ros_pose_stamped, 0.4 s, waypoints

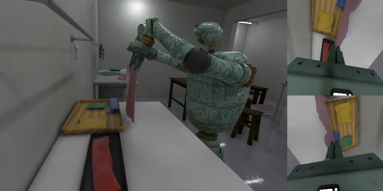R 551 -61 321, 34 5 -94, 94 1 35, 4. L 549 88 318, 34 -4 -94, -94 -1 -34, 3. Base. Camera 686 835 386, -23 -94 -26, -97 22 6
right_pose: {position: {x: 0.5512, y: -0.0608, z: 0.3210}, orientation: {x: 0.690, y: 0.702, z: 0.143, w: 0.105}}
right_gripper: {position: 0.0035}
left_pose: {position: {x: 0.5492, y: 0.0878, z: 0.3177}, orientation: {x: -0.698, y: 0.695, z: -0.137, w: 0.105}}
left_gripper: {position: 0.0034}
base: {forward: 0.0000, left: 0.0000, turn_left: 0.000}

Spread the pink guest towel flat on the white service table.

right_pose: {position: {x: 0.5494, y: -0.0614, z: 0.2869}, orientation: {x: 0.690, y: 0.702, z: 0.142, w: 0.105}}
right_gripper: {position: 0.0050}
left_pose: {position: {x: 0.5477, y: 0.0879, z: 0.2869}, orientation: {x: -0.698, y: 0.695, z: -0.136, w: 0.105}}
left_gripper: {position: 0.0049}
base: {forward: -0.0001, left: 0.0000, turn_left: 0.000}
